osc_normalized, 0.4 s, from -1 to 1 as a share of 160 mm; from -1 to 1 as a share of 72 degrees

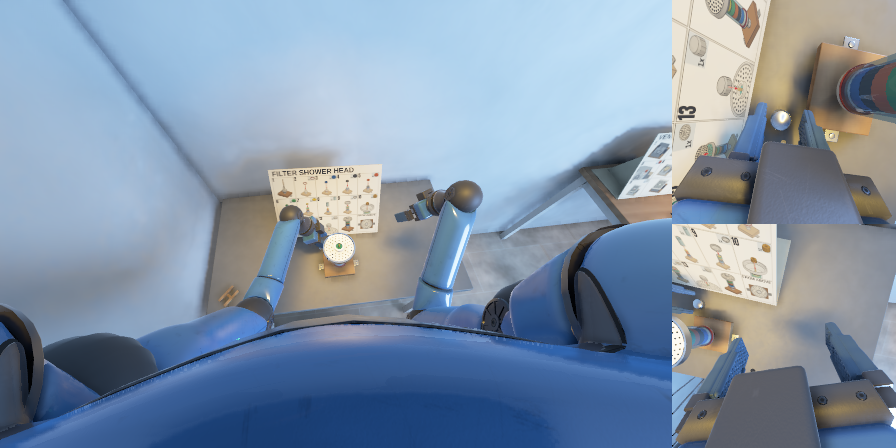R 457 -299 275, 41 15 -90, 34 -94 0, 94. L 489 -6 64, 0 -42 -91, -100 0 0, 40. Base. Camera 95 -9 905, 48 -6 -88, -12 -99 0

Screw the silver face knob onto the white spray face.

[0.000, 0.000, 0.000, 0.000, 0.000, 0.000, -1.00, -0.002, -0.003, -0.184, 0.000, 0.000, 0.000, 0.14, 0.000, 0.000, 0.000]
